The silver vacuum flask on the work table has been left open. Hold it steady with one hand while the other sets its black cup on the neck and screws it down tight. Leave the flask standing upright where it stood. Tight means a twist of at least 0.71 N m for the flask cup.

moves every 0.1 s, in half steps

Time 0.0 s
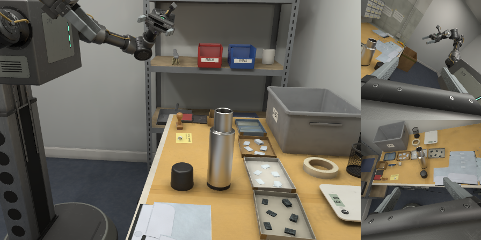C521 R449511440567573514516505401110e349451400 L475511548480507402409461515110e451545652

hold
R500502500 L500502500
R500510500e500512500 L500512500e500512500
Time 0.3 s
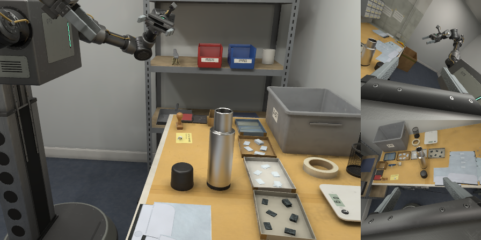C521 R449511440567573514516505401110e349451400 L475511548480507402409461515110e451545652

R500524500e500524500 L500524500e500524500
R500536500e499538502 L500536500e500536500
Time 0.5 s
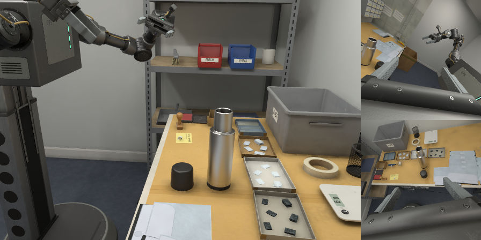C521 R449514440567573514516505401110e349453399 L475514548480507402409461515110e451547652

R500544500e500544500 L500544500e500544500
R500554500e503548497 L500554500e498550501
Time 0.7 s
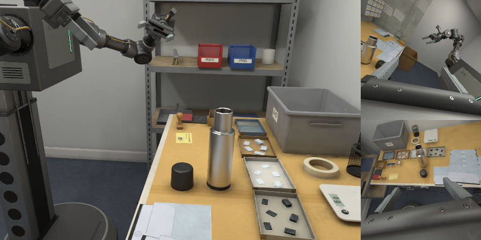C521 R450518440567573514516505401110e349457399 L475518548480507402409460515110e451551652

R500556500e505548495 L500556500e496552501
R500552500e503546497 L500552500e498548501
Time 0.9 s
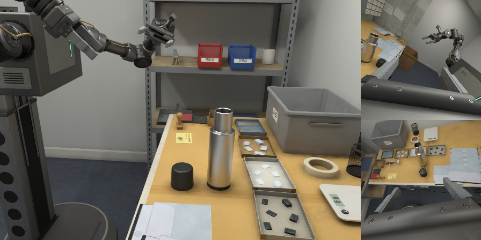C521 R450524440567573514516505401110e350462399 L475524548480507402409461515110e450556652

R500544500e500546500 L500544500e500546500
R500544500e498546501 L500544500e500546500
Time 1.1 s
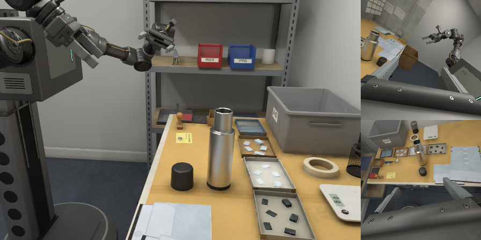C521 R450529440567573514516505401110e350466399 L475529548480507402409460515110e450561652

R500544500e500546500 L500544500e500546500
R500544500e500546500 L500544500e500544500
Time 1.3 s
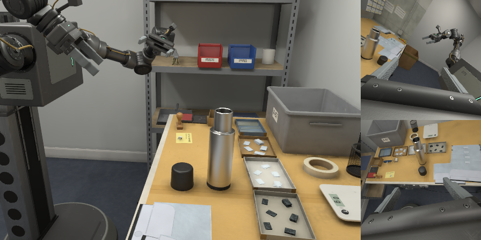C521 R450533440567573514516505401110e350471399 L475533548480507402409461515110e450566652

R499544502e500546500 L500544500e500544500
R500546500e500546500 L500546500e500546500
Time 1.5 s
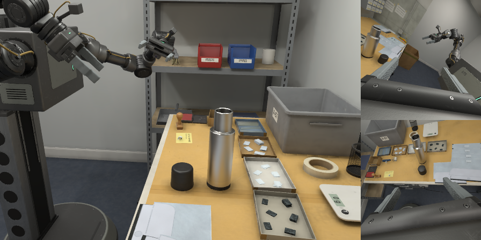C521 R450537440567573514516505401110e350476399 L475537548480507402409461515110e450570652

R498548499e500546500 L500546500e500548500
R500546500e500546500 L500546500e500546500
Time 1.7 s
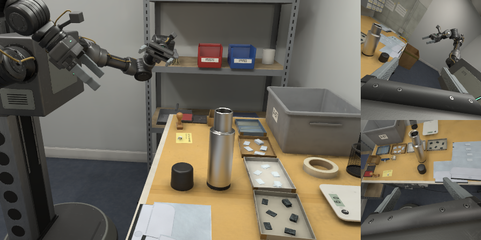C521 R450542440567573514516505401110e350480399 L475542548480507402409461515110e450575652

R500544500e498546501 L500544500e500546500
R500544500e499546502 L500546500e500546500
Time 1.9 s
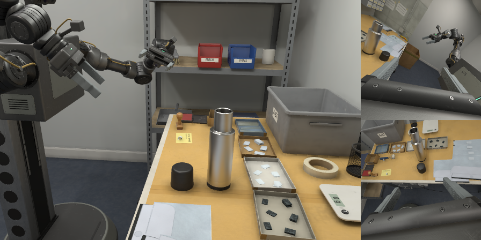C521 R450547440567573514516505401110e350485399 L475547548480507402409460515110e450579652

R500544500e500546500 L500544500e500546500
R499546502e500546500 L498546499e500546500
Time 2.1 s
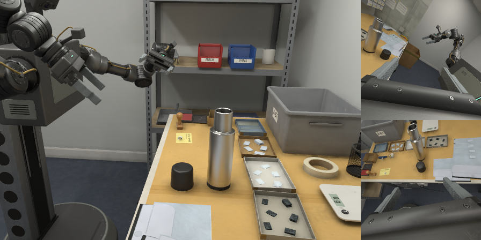C521 R450550440567573514516505401110e350489399 L475550548480507402409461515110e450584652

R500546500e500546500 L500546500e500548500
R498544499e498544501 L500544500e500546500
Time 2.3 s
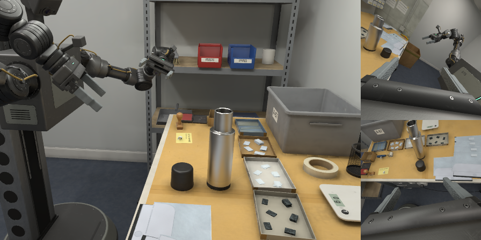C521 R450556440567573514516505401110e350494399 L475556548480507402409461515110e450588652

R500536500e495542503 L500536500e502540499
R500526500e495534505 L498524499e504532499
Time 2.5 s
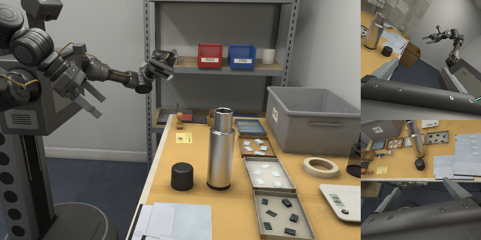C521 R450560440567573514516505401110e349498399 L475560548480507402409460515110e451593652

R500512500 L500512500
hold
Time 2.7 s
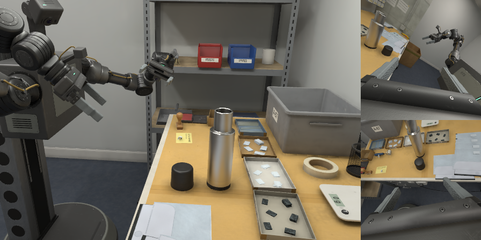C521 R450561440567573514516505401110e349501400 L475561548480507402409460515110e451595652

hold
hold
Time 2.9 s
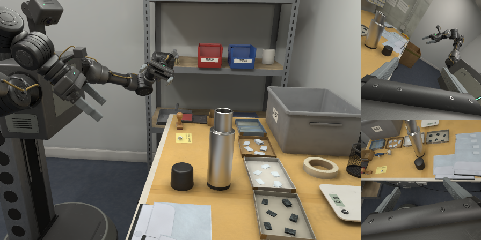C521 R449561440567573514516505401110e349500400 L475561548480507402409461515110e451594652

hold
hold
R499510496500498500500e489478524 L504504493501498498500
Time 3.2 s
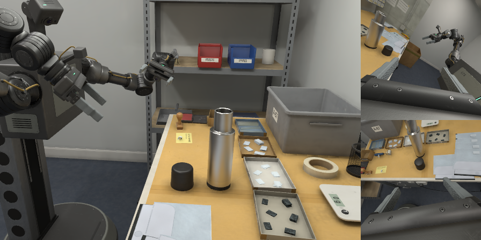C521 R450561440567573514516505401110e349500400 L475561548480507402409460515110e451594652

R499516489501496498500e478452554 L509510482501494496500
R500526479502494494500e479420594 L518516468503492497500
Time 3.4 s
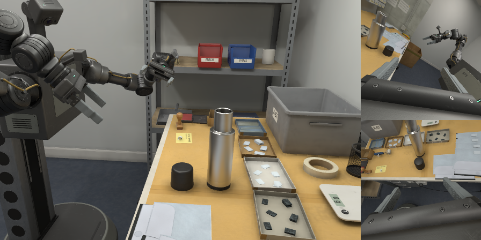C521 R450562439566573515517505402110e347496404 L475562547481507402409461514110e451595651

R498530470503494490500e498422595 L525522455504488495500
R496542455501492488500e498484520 L536528442504484493500
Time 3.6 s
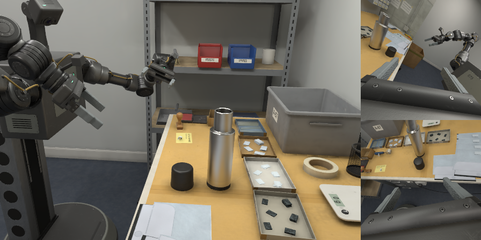C521 R449566437568571517520505402110e346488415 L478564542485509401408463510110e453595648

R496558443502488484500e477584414 L542534427505480489500
R499576431506484481500e462656356 L548536414507478490500
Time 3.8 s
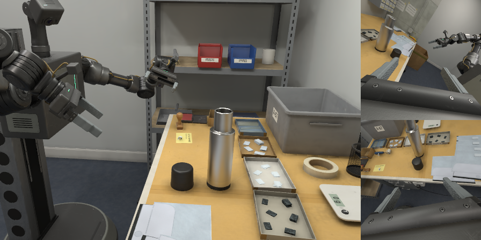C521 R449571432571568520523504403110e345493408 L482567536492511401406466504110e455596644

R502586428506482481500e469664375 L547536407507478490500
R515586446502482486500e497632410 L550538412507478490500
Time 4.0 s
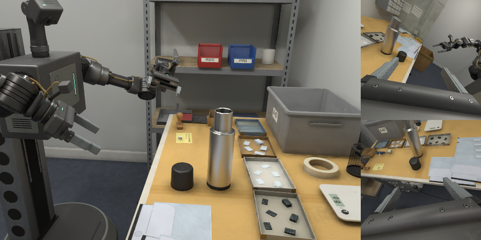C521 R449579424574562526530505405110e341510395 L487571526500514401405469496110e458597637

R529576471499482489500e524594438 L550540421505478489500
R548564493497484495500e552574448 L552538421505478489500
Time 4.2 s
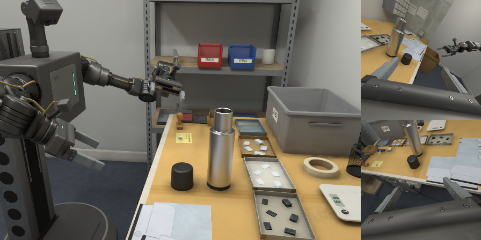C521 R452587421575559531536503407110e343521388 L492574518507515401404473489110e460599631

R562554509496486499500 L549538416507478490500
R566544525498490501500e580580454 L543532423507480491500
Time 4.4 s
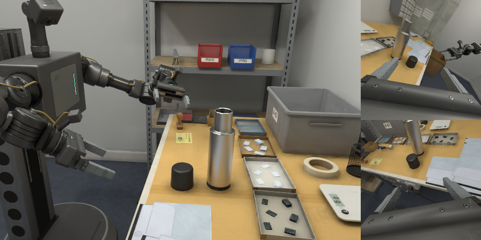C521 R458593421573559534541502409110e350528383 L497578510515517403405477481110e462600624

R560528532497492503500e570594460 L536526442504484493500
R554516538496494505500e569616464 L527522456504486493500
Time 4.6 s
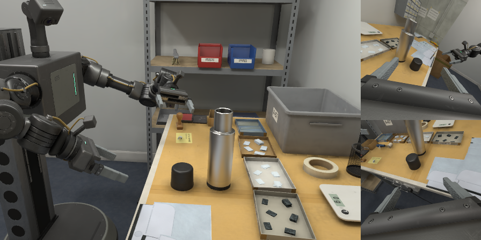C521 R464596424572560536544502410110e357536379 L500581504521518404405479476110e463601618

R552512538495496505500e580662469 L524520459504488493500
R551514533496498505500e599704483 L524518459504488495500
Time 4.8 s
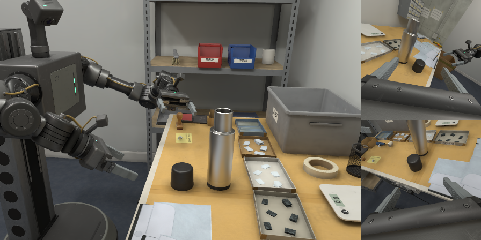C521 R469597428570561536545501411110e364551376 L503583500525519405406482472110e464602614

R549516531496496505500e617692506 L527520458504488495500
R550512537496494505500e621634522 L524522459504488495500
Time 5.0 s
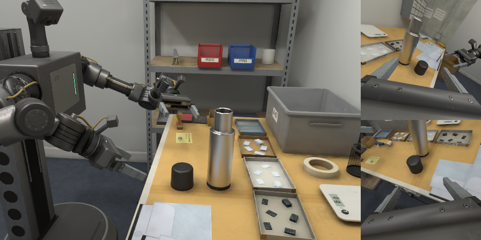C521 R474599431569562537546502411110e375571376 L505585495529520406407484468110e464602610

R549514541495494505500 L526520462502488492500
R557518548494494507500e610544531 L532526453503482490500
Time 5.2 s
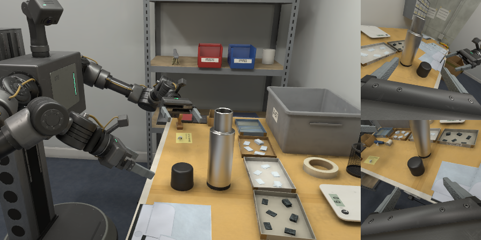C521 R478600434567564537548501412110e386580378 L507587492532521408408486465110e464603606

R568524555493492509500e613516534 L541534437505476489500
R568526553493492509500e597494530 L545542432508474488500
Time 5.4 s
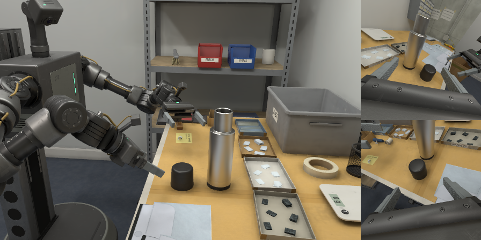C521 R485602440564567538550501414110e397582382 L512590485541520411410491457110e463605600

R556524543494492507500e574484525 L542542441508474488500
R539518530496494505500e549488518 L531532459507478490500
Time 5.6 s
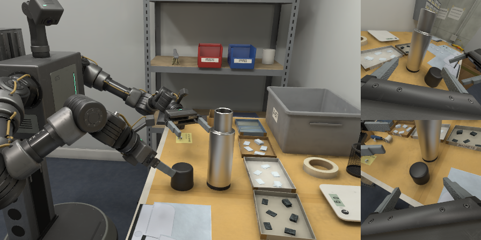C521 R492605445561569538553500415110e405581385 L516594479549521415414496449110e462606593

R526512520497496503500 L520520474504484493500
R512508510 L512510487504492495500
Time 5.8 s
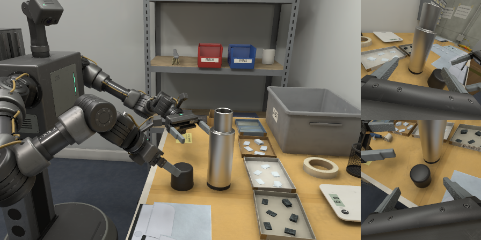C521 R494606447560570539554500416110e409580386 L518596477554521418417498445110e462607589

L504504495
R500500500
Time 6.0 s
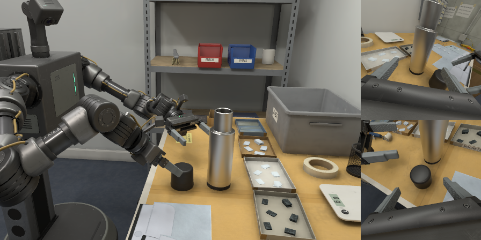C521 R495607448559571538555500416110e410580387 L519597475556521420418500443110e462607588

hold
hold
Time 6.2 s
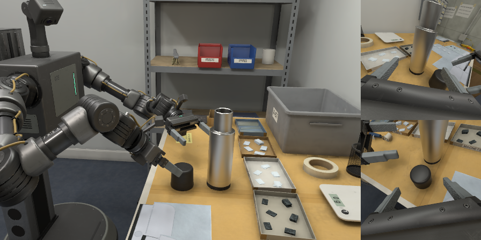C521 R495607448560571538554500416110e410580387 L519597475556521420418501443110e462607588

hold
L500500500
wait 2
R505506504
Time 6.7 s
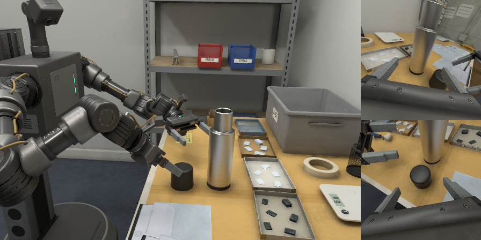C521 R495607448560571538554500416110e410581387 L519597475556521420418500443110e461607588

R510514507
R521526514
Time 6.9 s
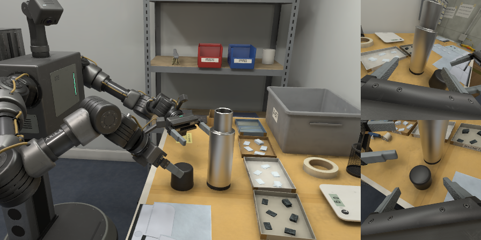C521 R496609448560571538554500416110e411581387 L519597475556521420418500443110e461607588

R529534521
R540546528
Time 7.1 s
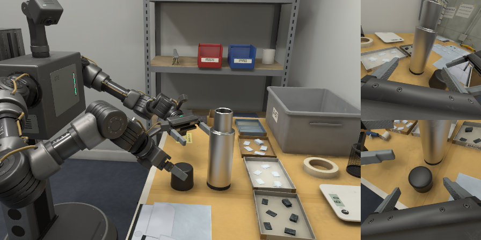C521 R500612451559571538554500416110e413583389 L519597475556521420418500443110e461607588

R544550529
R542550527
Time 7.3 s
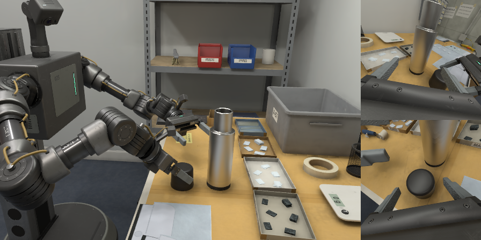C521 R504618454559571539555500416110e416587392 L519597475556521420418500443110e461607588

R537544523
R527530516
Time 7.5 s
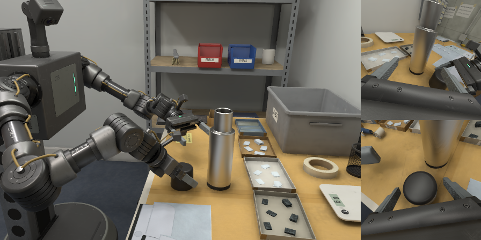C521 R508622456559571539555500416110e419590395 L519597475556521420418500443110e461607588

R518518511
R507508504
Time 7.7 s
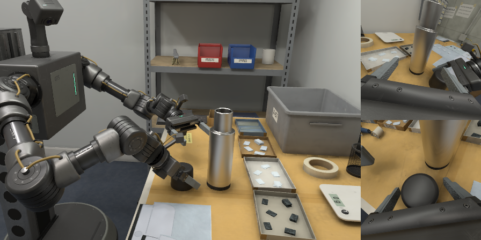C521 R509623456560571538554500416110e420591396 L519597475556521420418500443110e461607588

hold
R499500502
R499500502500500500460
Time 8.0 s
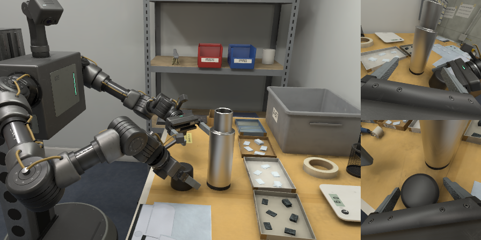C521 R509624457560571538554500416110e420591396 L519597475556521420418500443110e461607588

R499500502500500500460
R500500500500500500460
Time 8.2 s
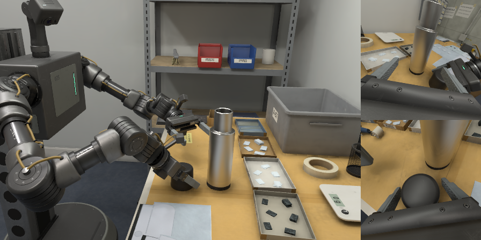C521 R509624457560571538554500416094e420591396 L519597475556521420418500443110e461607588

R500500500500500500460
R500498500500500500470
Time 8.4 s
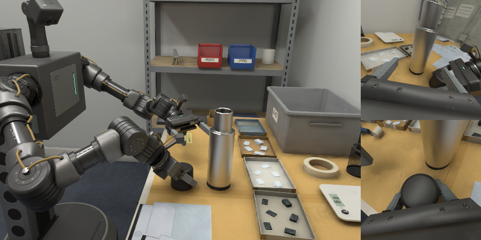C521 R509624457560571538554500416072e420591396 L519597475556521420418500443110e461607588

hold
hold
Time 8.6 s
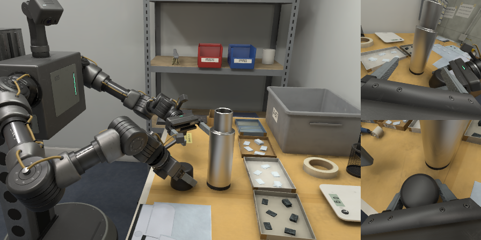C521 R509624457560571538554500416072e421591396 L519597475556521420418500443110e461607588

hold
hold
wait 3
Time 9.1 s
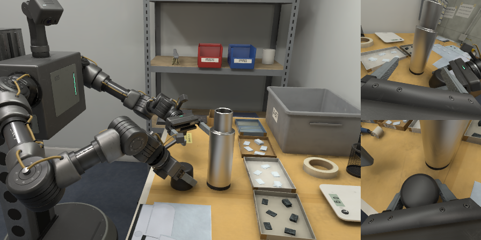C521 R509623457560571538554500416071e421591396 L519597475556521420418500443110e461607588

R497490495500498500500
R495476488
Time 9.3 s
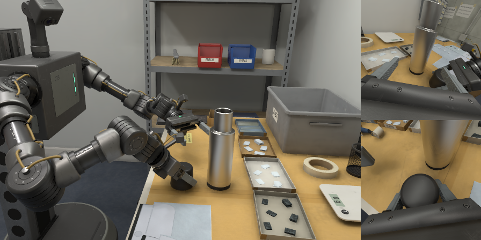C521 R509622456559571539555500416071e420591396 L519597475556521420418500443110e461607588

R494450477500494500500
R494430471500490500500
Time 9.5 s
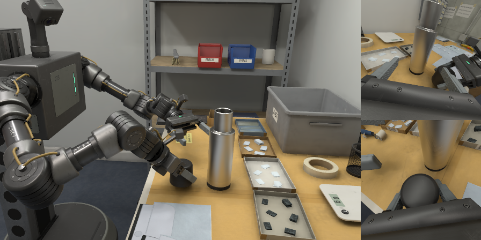C521 R509617454559570540557500418071e420589395 L519597475556521420418500443110e461607588

R494408463500486500500e503434482 L503500497
R496396462499484502500e502412480 L507502490
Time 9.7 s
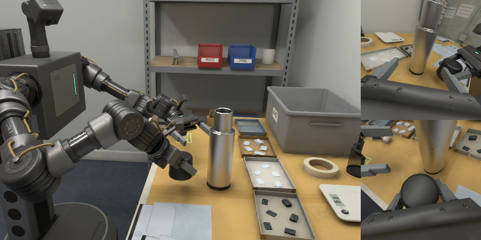C521 R508608450557570543561500421071e420583393 L520598475556521420418500443110e462607588

R503388461500480500500e504390480 L514504481
R510388465500480500500e505386489 L518506472498500499500
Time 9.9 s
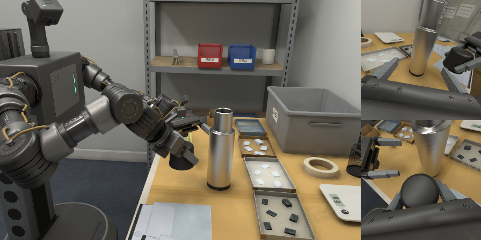C521 R508600447554571546565500424071e420572391 L521598473556521420418500443110e462606586

R518388468500478500500e515392504 L523508463
R523388471500476500500e524386519 L527508458
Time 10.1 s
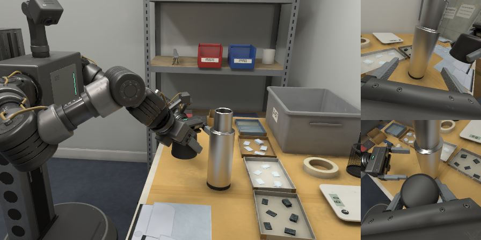C521 R510586443549571551572500430071e421562391 L524599469556520419418500443110e462605583

R530392475500472500500e537382538 L529510456
R536398477500472500500e544374556 L528512460
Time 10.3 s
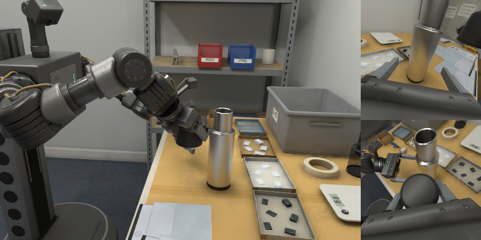C521 R513576441544570556578500438071e424550394 L527600464556521419418500443110e462603578

R535420487500476500500e548390566 L523508469
R529446492498482499500e540416564 L514506479
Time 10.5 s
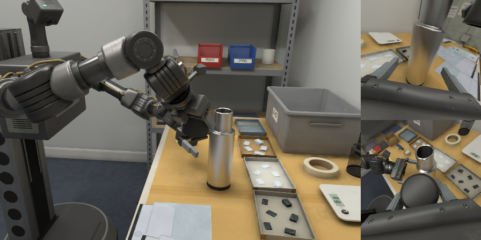C521 R516569440540570559582501443071e429538401 L528601462556521419418500443110e461601573

R522466496498484499500e538436563 L511502484
R521470493500486500500e543438575 L511502484
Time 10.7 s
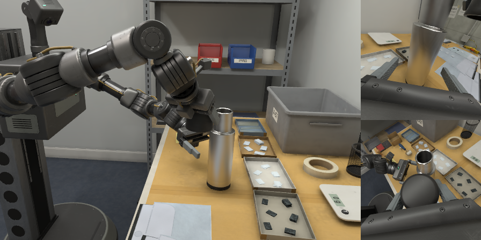C521 R519565439536571561586500449071e433532407 L530601460556521420418500443110e461600571

R522472496500486500500e550440593 L511504484
R528472496500486500500e552452600 L513504485
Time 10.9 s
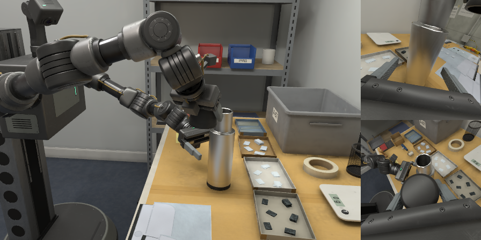C521 R520563438533570563588501452071e438526415 L531601458556520419418500443110e461599569

R530470496501484498500e547472590 L514506481
R529470494501482498500e541498568 L515504475
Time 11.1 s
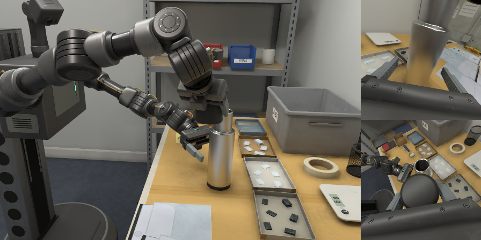C521 R524559438529570565591500459071e442522425 L533602456556520419418500443110e461597566

R527476493500480500500 L516506473
R524484495500482500500 L518508472
